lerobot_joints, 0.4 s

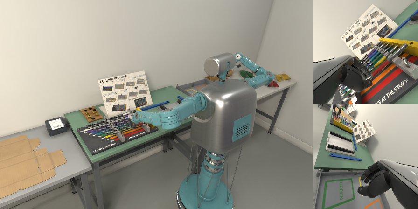R joints 108 95 -77 109 115 -78 -29, 399 -419 227, 1 0 -100, 71 71 1, 19, tips 15 30 125, 24 63 125, 7 64 126. L joints 73 121 -91 126 71 -15 20, 351 504 73, 20 0 -98, -98 -1 -20, 5, tips 15 -37 124, 23 -56 126, 6 -58 125. Torso joints 271. Base. Camera -728 1110 970, 69 -52 -50, -57 -82 5
{"right_j1.pos": 108.2, "right_j2.pos": 94.9, "right_j3.pos": -77.4, "right_j4.pos": 108.7, "right_j5.pos": 114.5, "right_j6.pos": -78.0, "right_j7.pos": -28.7, "right_grip.pos": 19, "right_thumb_x.pos": 15.2, "right_thumb_y.pos": 29.8, "right_thumb_z.pos": 124.7, "right_index_x.pos": 23.9, "right_index_y.pos": 63.0, "right_index_z.pos": 125.0, "right_middle_x.pos": 6.8, "right_middle_y.pos": 63.7, "right_middle_z.pos": 125.6, "left_j1.pos": 73.4, "left_j2.pos": 120.7, "left_j3.pos": -91.3, "left_j4.pos": 125.6, "left_j5.pos": 70.7, "left_j6.pos": -15.3, "left_j7.pos": 19.7, "left_grip.pos": 6, "left_thumb_x.pos": 14.5, "left_thumb_y.pos": -36.6, "left_thumb_z.pos": 124.1, "left_index_x.pos": 23.4, "left_index_y.pos": -56.5, "left_index_z.pos": 125.7, "left_middle_x.pos": 6.0, "left_middle_y.pos": -57.5, "left_middle_z.pos": 125.3, "t1.pos": 270.7, "forward.pos": 0.0, "left.pos": 0.0, "turn_left.pos": 0.0}

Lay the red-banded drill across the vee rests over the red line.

{"right_j1.pos": 108.1, "right_j2.pos": 94.9, "right_j3.pos": -77.4, "right_j4.pos": 108.7, "right_j5.pos": 114.5, "right_j6.pos": -78.0, "right_j7.pos": -28.7, "right_grip.pos": 19, "right_thumb_x.pos": 15.1, "right_thumb_y.pos": 29.2, "right_thumb_z.pos": 124.7, "right_index_x.pos": 23.9, "right_index_y.pos": 63.2, "right_index_z.pos": 125.5, "right_middle_x.pos": 6.8, "right_middle_y.pos": 63.7, "right_middle_z.pos": 125.6, "left_j1.pos": 82.0, "left_j2.pos": 118.3, "left_j3.pos": -101.6, "left_j4.pos": 125.5, "left_j5.pos": 56.1, "left_j6.pos": -16.8, "left_j7.pos": 30.1, "left_grip.pos": 0, "left_thumb_x.pos": 17.1, "left_thumb_y.pos": -55.8, "left_thumb_z.pos": 117.0, "left_index_x.pos": 21.4, "left_index_y.pos": -45.6, "left_index_z.pos": 121.5, "left_middle_x.pos": 5.5, "left_middle_y.pos": -49.2, "left_middle_z.pos": 121.3, "t1.pos": 270.8, "forward.pos": 0.0, "left.pos": 0.1, "turn_left.pos": 0.0}
